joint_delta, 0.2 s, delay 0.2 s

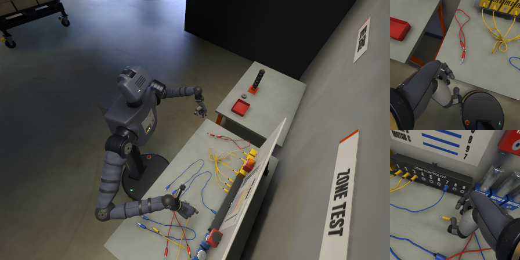R joints 8 58 -21 113 40 -53 62, 518 -304 123, 13 39 -91, 95 -31 0, 14, tips 17 27 106, 17 67 108, 7 44 74, -10 41 66, -22 39 59. L joints -18 38 32 119 63 -93 37, 357 377 139, -18 -59 -79, -84 -33 43, 13, tips 17 -27 106, 17 -67 108, 6 -43 74, -10 -40 66, -22 -39 59. Torso joints 814. Base. Camera 491 -571 1311, -9 57 -82, 95 30 11

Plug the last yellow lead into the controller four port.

R493488493479489521491499t500500500i500500500m500500500l501500500 L500500500500500500500501t499500500i500500500m500500500r500500499l500500500
